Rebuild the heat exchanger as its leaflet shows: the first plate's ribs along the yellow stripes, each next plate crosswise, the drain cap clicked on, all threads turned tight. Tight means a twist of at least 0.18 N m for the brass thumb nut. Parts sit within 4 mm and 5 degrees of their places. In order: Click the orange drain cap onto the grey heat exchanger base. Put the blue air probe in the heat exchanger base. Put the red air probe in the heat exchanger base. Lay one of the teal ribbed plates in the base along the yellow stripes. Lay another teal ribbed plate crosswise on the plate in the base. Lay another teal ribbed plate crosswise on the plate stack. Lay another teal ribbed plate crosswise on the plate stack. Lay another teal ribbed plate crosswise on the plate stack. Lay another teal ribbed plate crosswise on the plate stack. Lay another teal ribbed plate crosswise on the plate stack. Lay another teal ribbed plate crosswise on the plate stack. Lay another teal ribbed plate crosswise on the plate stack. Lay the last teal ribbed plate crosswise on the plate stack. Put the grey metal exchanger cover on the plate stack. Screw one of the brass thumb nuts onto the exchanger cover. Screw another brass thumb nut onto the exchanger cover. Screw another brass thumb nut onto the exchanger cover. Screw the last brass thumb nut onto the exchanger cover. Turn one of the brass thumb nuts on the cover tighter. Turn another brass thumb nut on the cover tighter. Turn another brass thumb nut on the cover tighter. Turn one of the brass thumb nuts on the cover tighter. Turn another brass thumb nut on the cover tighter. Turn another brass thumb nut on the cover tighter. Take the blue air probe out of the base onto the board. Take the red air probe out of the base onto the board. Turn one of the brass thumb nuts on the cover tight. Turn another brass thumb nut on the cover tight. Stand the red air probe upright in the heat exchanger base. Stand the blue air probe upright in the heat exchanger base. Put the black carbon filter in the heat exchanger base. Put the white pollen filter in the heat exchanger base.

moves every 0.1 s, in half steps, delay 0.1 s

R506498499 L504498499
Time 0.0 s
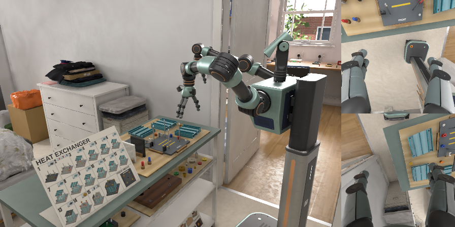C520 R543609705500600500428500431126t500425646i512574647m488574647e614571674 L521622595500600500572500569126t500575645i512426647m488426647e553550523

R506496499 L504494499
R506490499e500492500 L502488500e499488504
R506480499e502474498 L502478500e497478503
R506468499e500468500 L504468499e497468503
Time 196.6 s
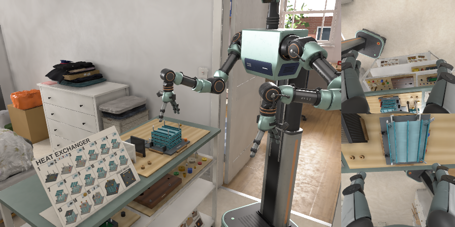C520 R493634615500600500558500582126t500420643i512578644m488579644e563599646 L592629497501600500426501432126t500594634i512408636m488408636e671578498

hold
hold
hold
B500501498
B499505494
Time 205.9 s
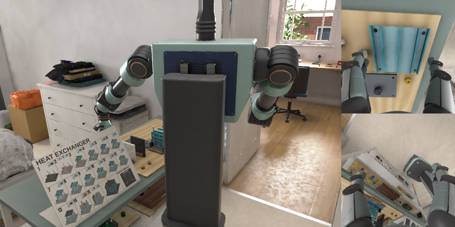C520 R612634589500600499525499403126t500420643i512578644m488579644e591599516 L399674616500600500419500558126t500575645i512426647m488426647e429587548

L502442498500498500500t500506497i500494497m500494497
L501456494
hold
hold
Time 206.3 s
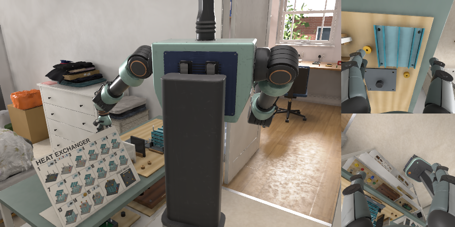C520 R612634589500600499525499403126t500420643i512578644m488579644e591599516 L399667616500600500418500558126t500579643i512422645m488422645e424586543

Li500499499m500499499
hold
hold
hold
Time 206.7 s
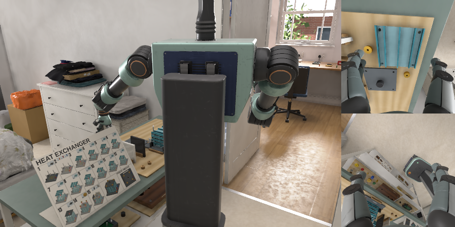C520 R612634589500600499525499403126t500420643i512578644m488579644e591599516 L399667616500600500418500558126t500581642i512420644m488420644e424586544

L499496494
hold
hold
hold
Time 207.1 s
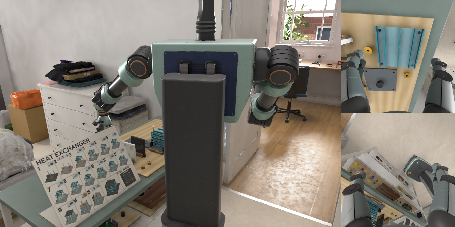C520 R612634589500600499525499403126t500420643i512578644m488579644e591599516 L399667616500600500418500558126t500581642i512420643m488420643e424586543

B499503495
B497512482
B495522467
B494527461
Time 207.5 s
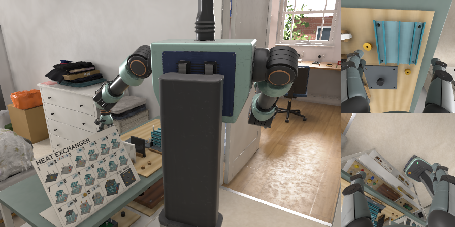C520 R614634586500600499522499402126t500420643i512578644m488579644e590599515 L402666621500600500420500560126t500581642i512420643m488420643e423586546

B494522468
B497510485
hold
hold
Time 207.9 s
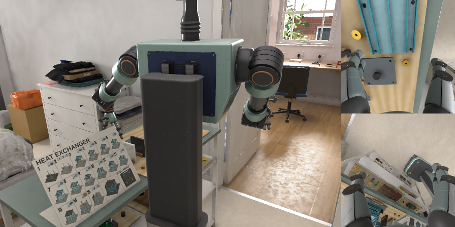C520 R612633580501600499515499401126t500420643i512578644m488579644e585599509 L404668631501600499425501566126t500581642i512420643m488420643e422586555

hold
hold
hold
hold
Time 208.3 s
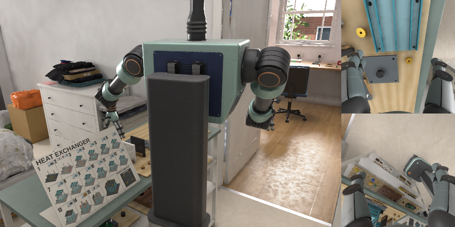C520 R616634579500600499515499401126t500420643i512578644m488579644e586599509 L407666630500600500425500566126t500581642i512420643m488420643e422586555

hold
hold
hold
L488500462502492500500
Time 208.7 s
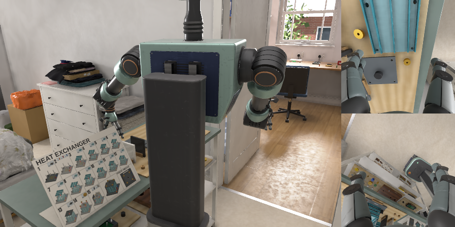C520 R614634580500600499515499401126t500420643i512578644m488579644e585599510 L406667630500600500425500566126t500581642i512420643m488420643e422586555

R498498498 L470508430502486500500
L469526428500486500500
R495496495 L477538446500488500500
L492528472
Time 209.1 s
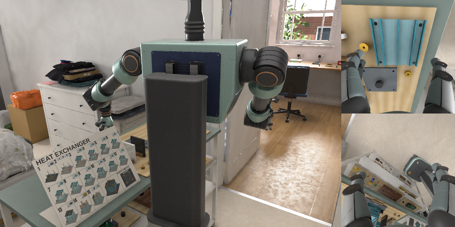C520 R614634580500600499515499401126t500420643i512578644m488579644e585599510 L400671618500600500419499559126t500581642i512420643m488420643e413585545

hold
L504498499
hold
L499500496
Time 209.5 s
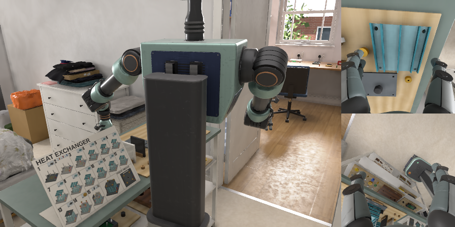C520 R615634580500600499515499401126t500420643i512578644m488579644e586599510 L400674617499600500418499558126t500581642i512420643m488420643e412585543

L497514495
L497528497500500498500
L500532498
L502528498
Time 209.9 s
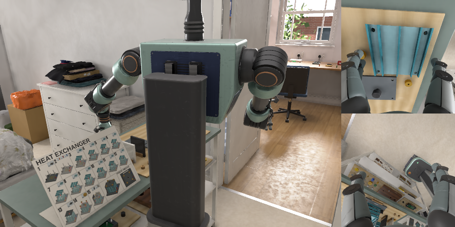C520 R614634580500600499515499401126t500420643i512578644m488579644e585599510 L399678617500600500418500558126t500581642i512420643m488420643e415587545

L503514497
L503502497
hold
hold
